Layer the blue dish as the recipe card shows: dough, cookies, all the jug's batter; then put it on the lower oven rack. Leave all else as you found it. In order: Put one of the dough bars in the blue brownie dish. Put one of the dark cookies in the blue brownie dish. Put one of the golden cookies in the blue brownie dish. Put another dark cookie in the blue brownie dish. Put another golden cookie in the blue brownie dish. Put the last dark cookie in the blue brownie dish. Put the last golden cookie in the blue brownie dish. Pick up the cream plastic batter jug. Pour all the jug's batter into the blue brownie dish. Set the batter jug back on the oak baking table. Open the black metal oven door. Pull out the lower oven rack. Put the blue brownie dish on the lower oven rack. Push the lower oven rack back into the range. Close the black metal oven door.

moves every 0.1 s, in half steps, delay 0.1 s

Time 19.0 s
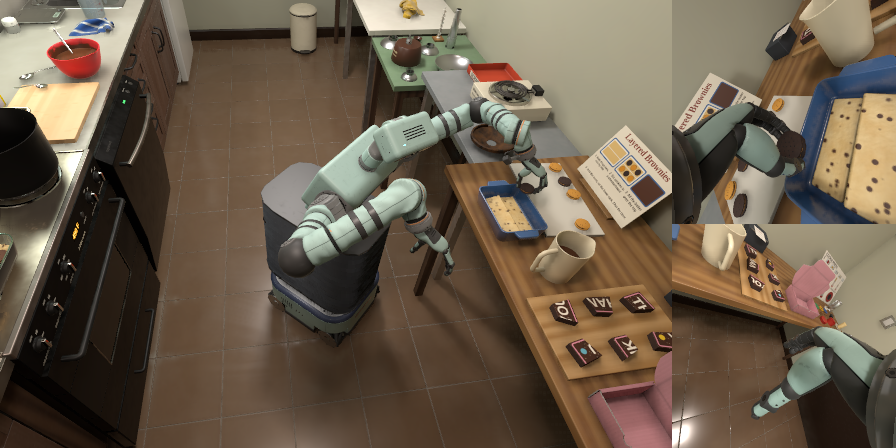C548 R569705408500600500581500442081t513490603i518589604m503590605e486691398 L664725501501600500411501546039t512486604i518436605m504434605e637705584

L484504508
hold
hold
hold
L492506502
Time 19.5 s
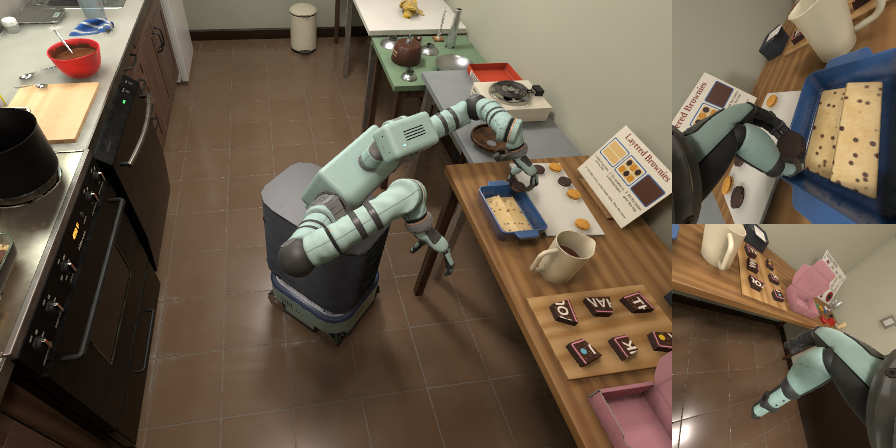C548 R569705408500600500581500442081t513490603i518589604m503590605e486691398 L661726503500600500412500548039t512486604i518436605m504434605e637705586

L487518500
L487534500
L489548501
L494550501
L496544502
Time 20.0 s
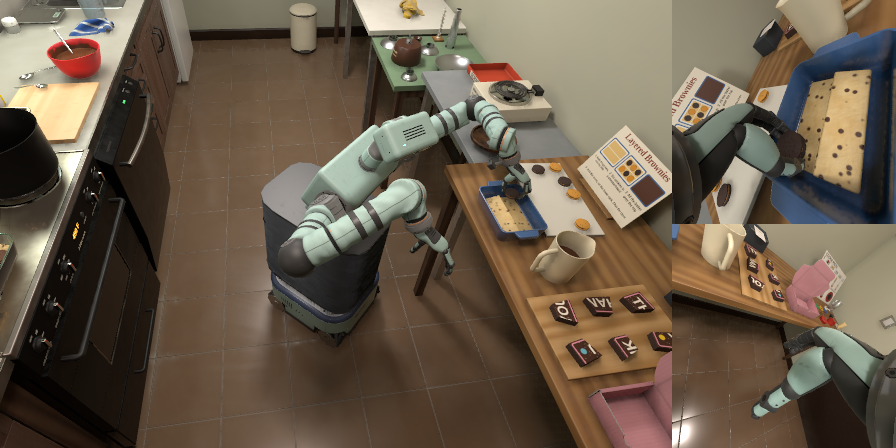C548 R569705408500600500581500442081t513490603i518589604m503590605e486691398 L658737503500600500412500548039t512486604i518436605m504434605e637708588

L498528501
L498514501t501495500i500504500
Lt500498500i500501500m500501500
L498498501t500501500i500499500m500499500
Lt500501500i500499500m500498500
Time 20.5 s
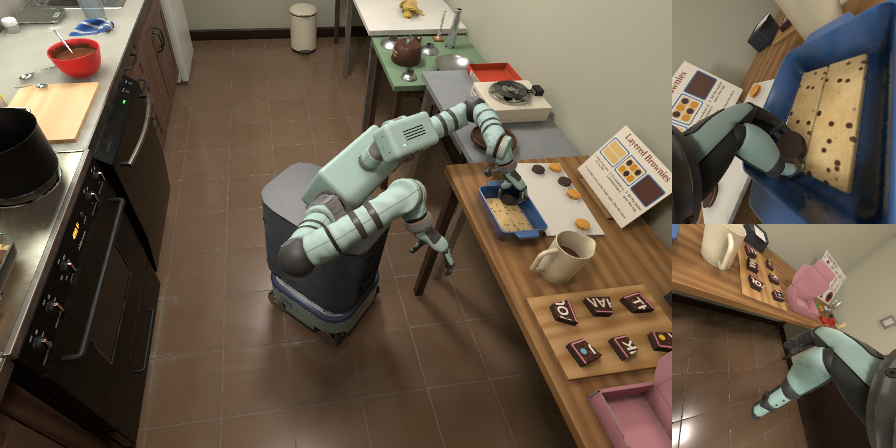C548 R569705408500600500581500442081t513490603i518589604m503590605e486691398 L658742503500600500412500548040t512487604i518435605m504434605e637709589

Lt500502500i500498500m500497500
Lt500502500i500497500m500497500
Lt500503500i500497500m500497500
Li500497500
Lm500499500
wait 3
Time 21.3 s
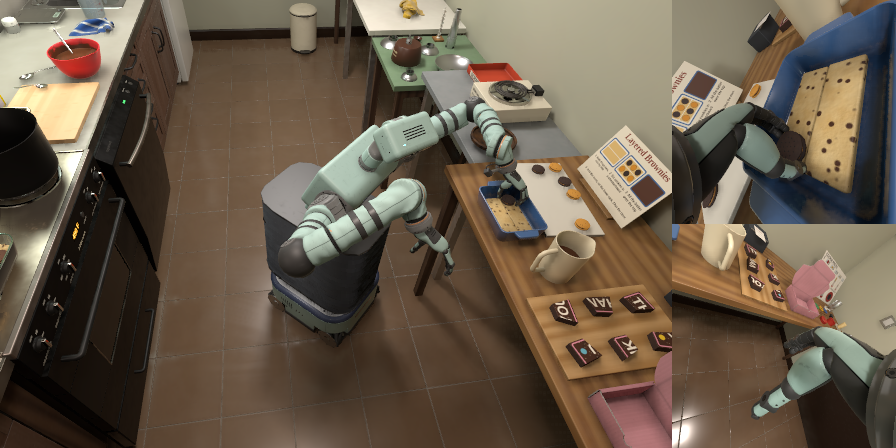C548 R569705408500600500581500442081t513490603i518589604m503590605e486691398 L658742503500600500412500548048t512491604i518431605m503430605e637709589

L498488501
L498474501
L500456500
L505440497499498498500t501503500i500497500m500498500
L520436491t501506500i500494500m500495500
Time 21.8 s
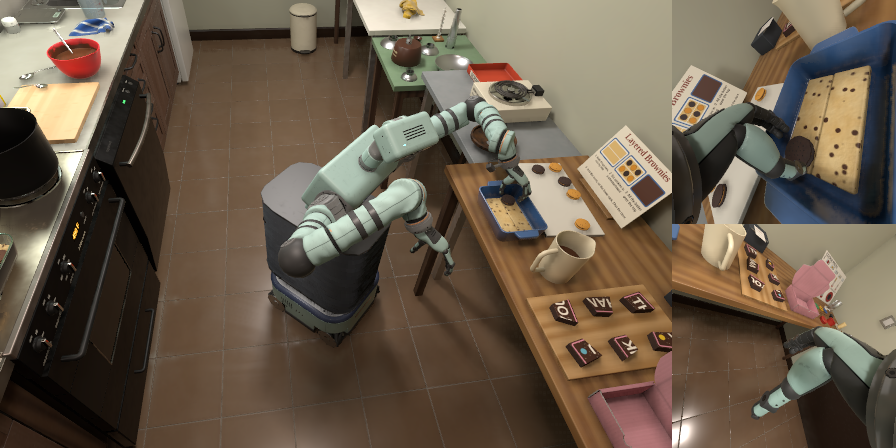C548 R569705408500600500581500442081t513490603i518589604m503590605e486691398 L659733502500600500412500547049t512491604i518430605m503429605e637707587

L540442486500500500500
L562460476
L578478468
L586490466
L590496464e518508441
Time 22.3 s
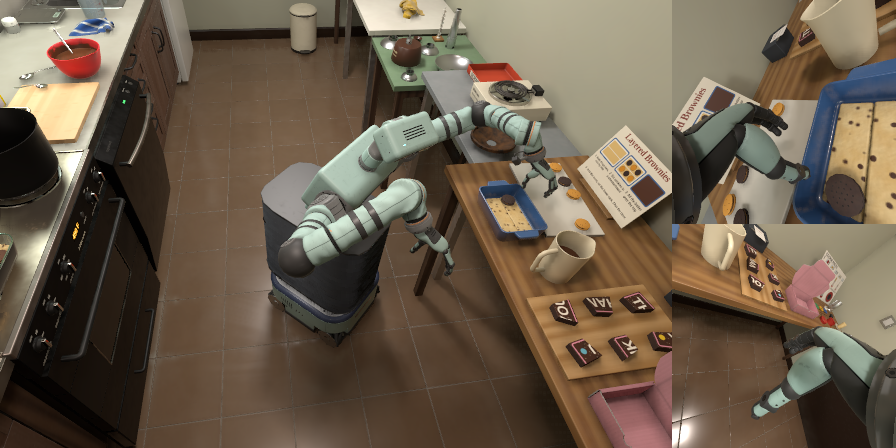C548 R569705408500600500581500442081t513490603i518589604m503590605e486691398 L677724495499600500412499548059t513496604i518425605m503425605e641707574

L590498464e515510431
L590498464
L590500464
L588506465
L579518470
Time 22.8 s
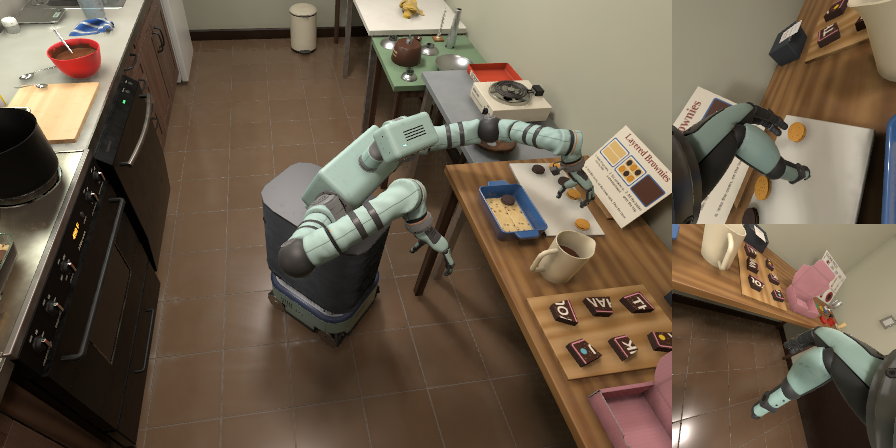C548 R569705408500600500581500442081t513490603i518589604m503590605e486692398 L703725484498600500412498548059t513496604i518425605m503425605e644709552

L566530474
L543538484
L523542492
L511536499
L501524502
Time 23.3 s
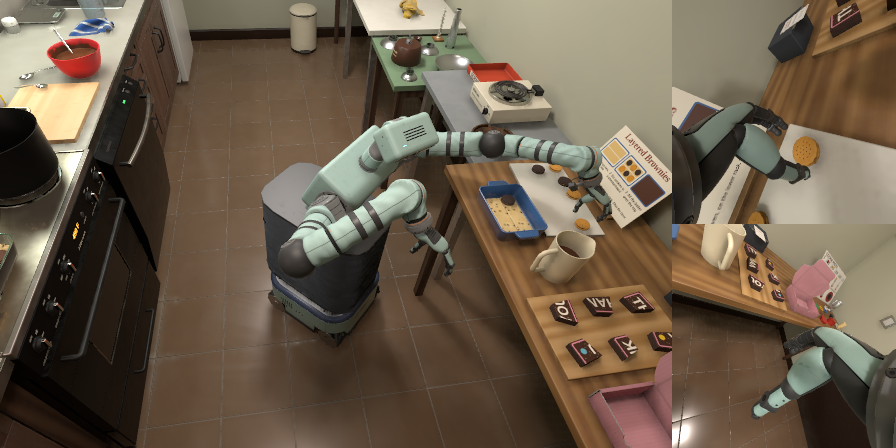C548 R569705408500600500581500442081t513490603i518589604m503590605e486692398 L714735480499600500412499547059t513496604i518425605m503425605e643713541

L496510502
hold
hold
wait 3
L495496503
hold
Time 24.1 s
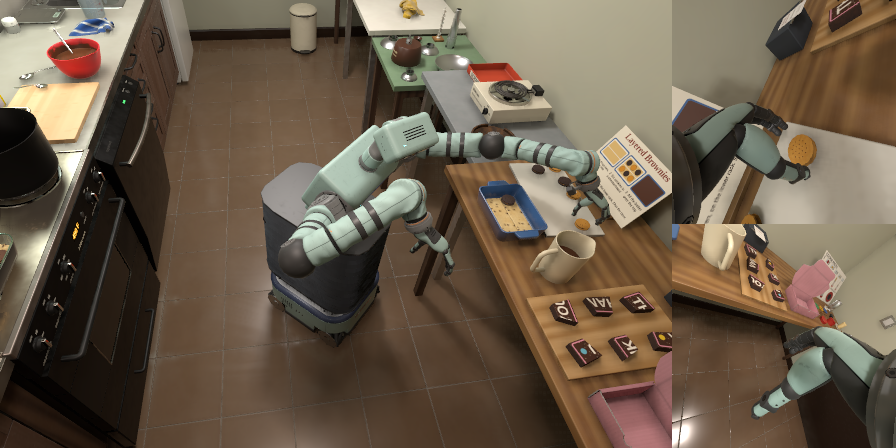C548 R569705408500600500581500442081t513490603i518589604m503590605e486692398 L714737480500600500412500547059t513496604i518425605m503425605e644714542

hold
hold
L498504501t500497500i500501500m500501500
L503512501t500493500i500503500m500502500
L504522500t500496500i500504500m500504500
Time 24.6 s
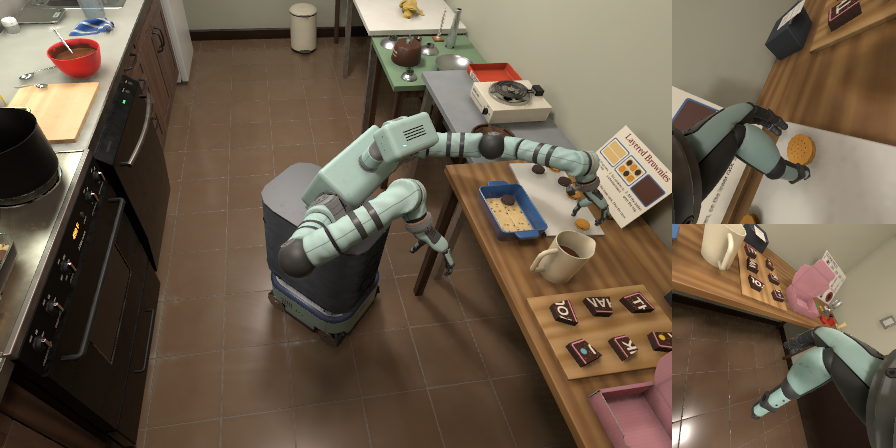C548 R569705408500600500581500442081t513490603i518589604m503590605e486692398 L714738480500600500412500547056t513494604i518426605m503426605e644715542

L503528501t500496500i500502500m500502500
L501522502t500501500i500501500m500502500
L498512501i500501500
L496504502
hold
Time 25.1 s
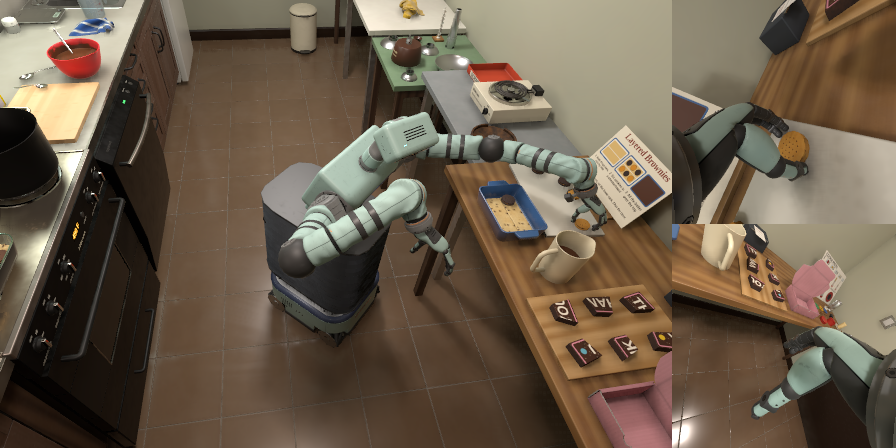C548 R569705408500600500581500442081t513490603i518589604m503590605e486692398 L715744479500600500412500547051t513492605i518428605m503428605e644718542

hold
Lt500494500i500505500m500506500
Lt500489500i500511500m500511500
Lt500498500i500501500m500501500
Lt500494499i500503499m500501499
Lt500494499i499503499
Lt500493499m500502499
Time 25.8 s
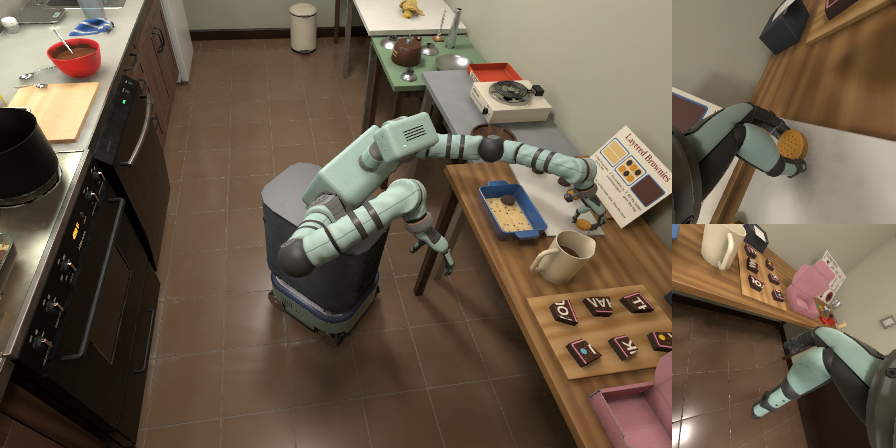C548 R569705408500600500581500442081t513490603i518589604m503590605e486692398 L715744479500600500412500547040t513487604i518434605m503433605e644718542

Li500505500m500503500
hold
hold
L495488503
L493478504
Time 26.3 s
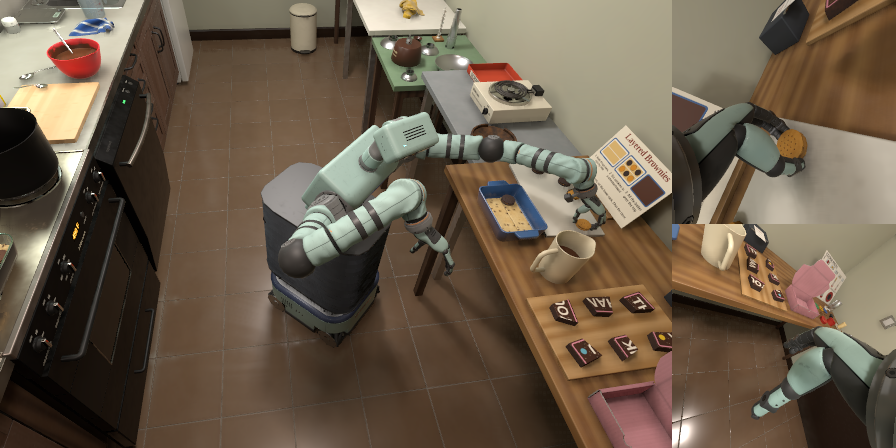C548 R569705408500600500581500442081t513490603i518589604m503590605e486692398 L715744479500600500412500547039t513486604i518435605m503435605e644718542

L482462505
L470446507
L454436511e499472523
L440436511e497470533
L428446513
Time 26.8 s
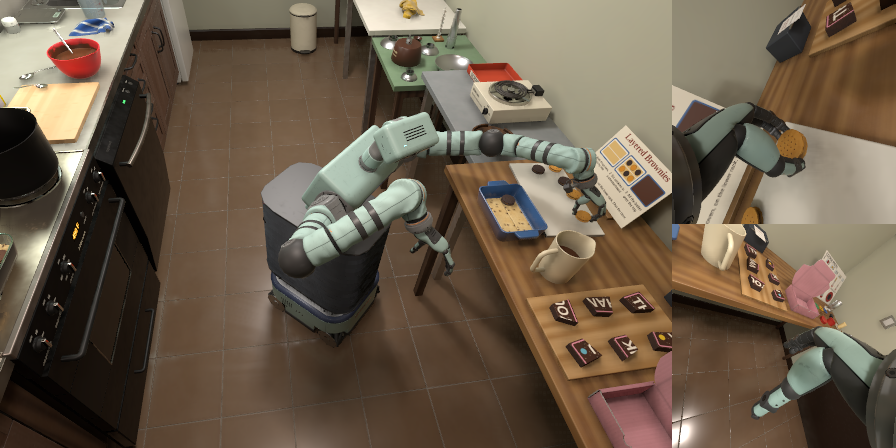C548 R569705408500600500581500442081t513490603i518589604m503590605e486691398 L708731481500600500412501547039t513486604i518435605m503435605e644711549

L420460515
L412476517
L407488517
L406496518
L403498518
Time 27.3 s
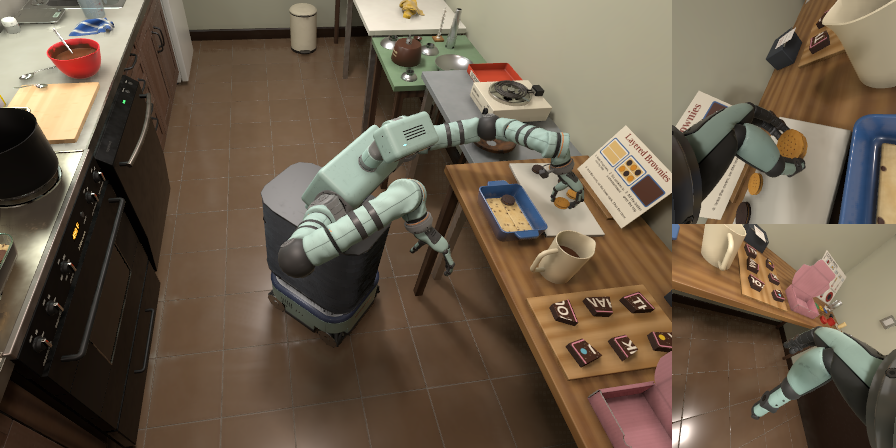C548 R569705408500600500581500442081t513490603i518589604m503590605e485691398 L685724485501600500412501547039t513486604i518435605m503435605e643707564

L406498516
L415500515
L432504513
L453506509
L472504506
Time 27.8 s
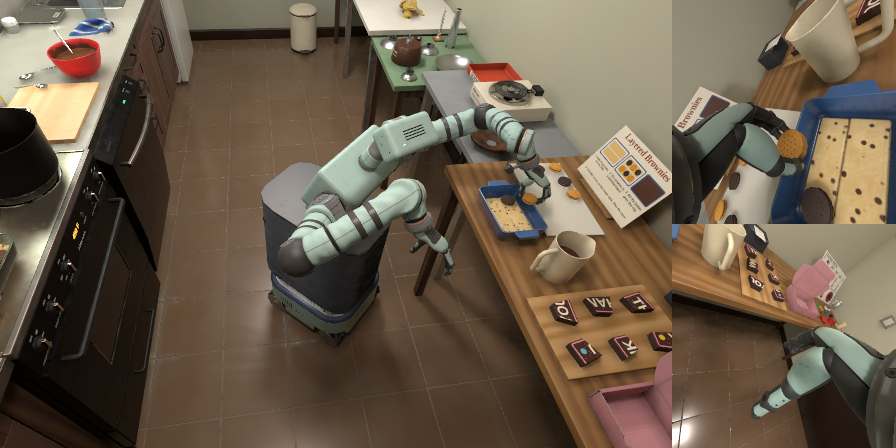C548 R569705408500600500581500442081t513490603i518589604m503590605e486691398 L663725488501600500412501547039t513486604i518435605m503435605e641704572

L486502503
hold
hold
hold
hold
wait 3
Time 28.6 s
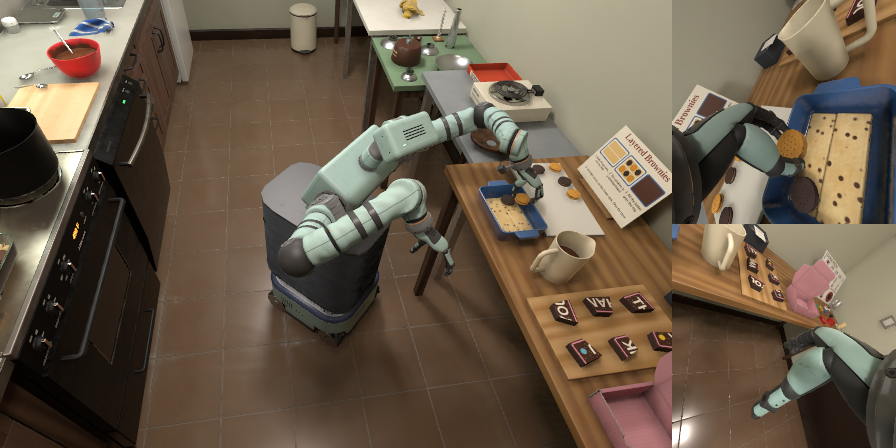C548 R569705408500600500581500442081t513490603i518589604m503590605e486691398 L660726489500600500412500547039t513486604i518435605m503435605e641704572

L501508497500502500500
L503520496
L503536496t501494500
L501548497
L500548500
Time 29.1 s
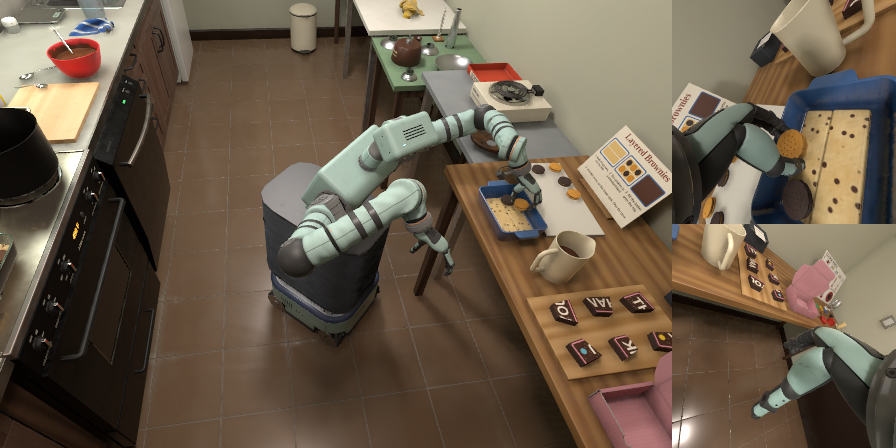C548 R569705408500600500581500442081t513490603i518589604m503590605e486691398 L661734488500600500412500548039t513486605i518435605m503435605e642708572

L498542501
L498528501
L498514501t501495500i499503500m500501500
Lt500498500i500501500
Lt500501500i500499500m500499500
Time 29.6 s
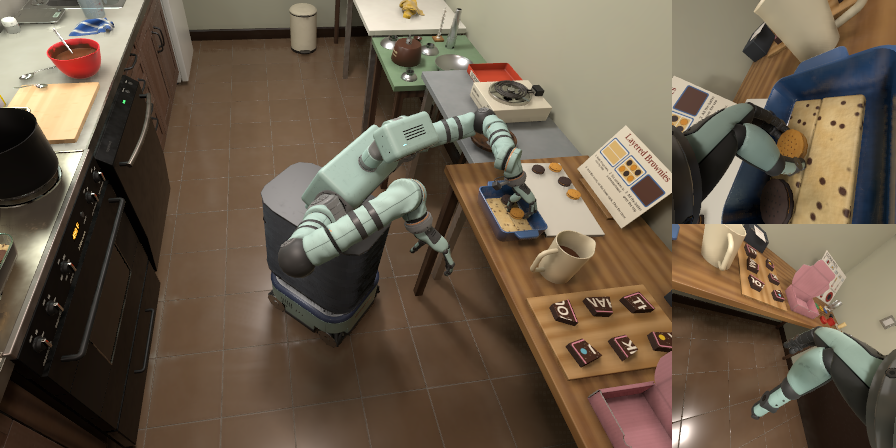C548 R569705408500600500581500442081t513490603i518589604m503590605e486691398 L661742488500600500412500548039t513486605i518434606m503434605e642711573

Lt500502500m500499500
Lt500502500i500498500m500498500
Lt500502500i500497500m500497500
Lt500503500i500496500m500495500
Lm500495500
